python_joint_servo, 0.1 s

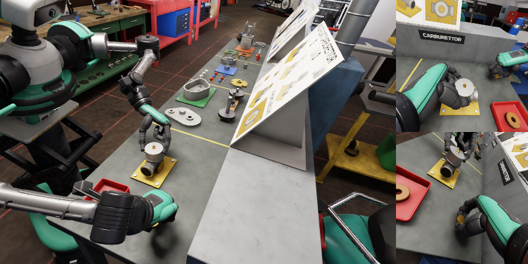R joints 100 47 -83 52 120 -81 -72, 637 -315 34, 0 -1 -100, 26 97 -1, 18, tips 15 31 124, 24 63 125, 7 65 125, -10 42 56, -22 41 51. L joints 105 25 -92 106 44 -55 121, 562 -128 92, 11 -68 -72, -99 -16 -1, 32, tips 15 -15 124, 15 -79 126, 7 -45 63, -10 -43 56, -22 -41 51. Torso joints 164. Camera 762 -558 537, -13 77 -62, 97 24 9
right.servo_j([1.753, 0.824, -1.445, 0.909, 2.092, -1.411, -1.263])
right.gripper.move(0.018)
right.move_thumb(0.015, 0.031, 0.124)
right.move_index(0.024, 0.063, 0.125)
right.move_middle(0.007, 0.065, 0.125)
right.move_ring(-0.010, 0.042, 0.056)
right.move_little(-0.022, 0.041, 0.051)
left.servo_j([1.830, 0.439, -1.605, 1.848, 0.763, -0.959, 2.117])
left.gripper.move(0.032)
left.move_thumb(0.015, -0.015, 0.124)
left.move_index(0.015, -0.079, 0.126)
left.move_middle(0.007, -0.045, 0.063)
left.move_ring(-0.010, -0.043, 0.056)
left.move_little(-0.022, -0.041, 0.051)
torso.move(0.164)

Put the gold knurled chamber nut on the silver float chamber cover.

right.servo_j([1.821, 0.830, -1.416, 0.950, 2.070, -1.466, -1.175])
right.gripper.move(0.003)
right.move_thumb(0.016, 0.039, 0.122)
right.move_index(0.023, 0.059, 0.124)
right.move_middle(0.006, 0.060, 0.124)
right.move_little(-0.021, 0.041, 0.051)
left.servo_j([1.833, 0.440, -1.603, 1.849, 0.768, -0.962, 2.115])
left.gripper.move(0.033)
left.move_thumb(0.015, -0.014, 0.124)
left.move_little(-0.021, -0.041, 0.051)
